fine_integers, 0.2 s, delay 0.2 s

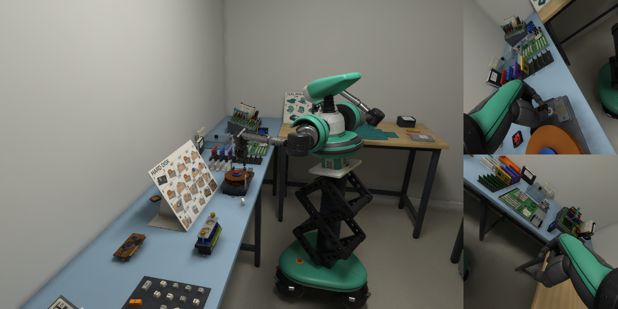R 334 -398 227, 0 0 -100, 87 50 0, 15, tips 15 26 124, 16 68 125, 6 44 75, -10 40 66, -21 39 60. L 316 405 115, -1 1 -100, -65 76 1, 2, tips 15 -36 125, 15 -62 126, 7 -44 65, -10 -42 58, -22 -41 52. Base. Camera -698 1517 762, 66 -66 -37, -71 -70 -2
33386,-39849,22700,-15713,-27196,2,1457,1509,2617,12401,1555,6773,12538,649,4375,7459,-968,4006,6587,-2109,3894,5967,31607,40460,11532,10851,-29426,-115,218,1513,-3577,12462,1528,-6163,12581,675,-4427,6474,-1040,-4152,5752,-2180,-4133,5249,0,0,0

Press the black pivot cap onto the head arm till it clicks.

33428,-39845,22682,-15710,-27193,5,1432,1518,2598,12403,1545,6748,12532,650,4347,7437,-971,4013,6587,-2074,3873,5981,31447,40693,11206,10857,-29414,92,0,1615,-4434,12223,1623,-5331,12275,668,-4425,6459,-1056,-4169,5721,-2125,-4052,5315,7,-9,-2
